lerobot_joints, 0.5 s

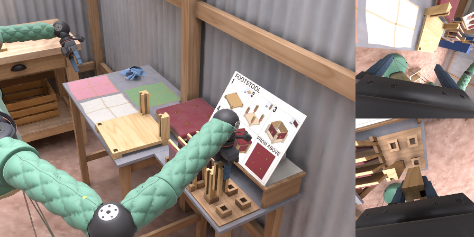R joints 91 72 -83 98 91 -97 24, 741 -570 206, 1 0 -100, 2 -100 0, 40. L joints 83 94 -75 124 -54 69 -152, 550 436 251, 13 -64 -76, -1 -77 64, 110. Torso joints 594. Base. Camera 70 -1431 1103, 42 74 -53, 87 -49 1
{"right_j1.pos": 91.1, "right_j2.pos": 72.5, "right_j3.pos": -83.3, "right_j4.pos": 97.6, "right_j5.pos": 91.0, "right_j6.pos": -96.9, "right_j7.pos": 23.7, "right_grip.pos": 36, "left_j1.pos": 83.0, "left_j2.pos": 94.3, "left_j3.pos": -75.0, "left_j4.pos": 123.9, "left_j5.pos": -53.9, "left_j6.pos": 69.5, "left_j7.pos": -152.0, "left_grip.pos": 100, "t1.pos": 594.5, "forward.pos": 0.0, "left.pos": 0.0, "turn_left.pos": 0.0}

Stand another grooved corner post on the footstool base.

{"right_j1.pos": 91.2, "right_j2.pos": 77.2, "right_j3.pos": -80.6, "right_j4.pos": 111.7, "right_j5.pos": 94.2, "right_j6.pos": -99.5, "right_j7.pos": 22.7, "right_grip.pos": 27, "left_j1.pos": 83.0, "left_j2.pos": 94.2, "left_j3.pos": -75.0, "left_j4.pos": 123.8, "left_j5.pos": -53.9, "left_j6.pos": 69.5, "left_j7.pos": -152.0, "left_grip.pos": 100, "t1.pos": 593.9, "forward.pos": 0.0, "left.pos": 0.0, "turn_left.pos": 0.0}
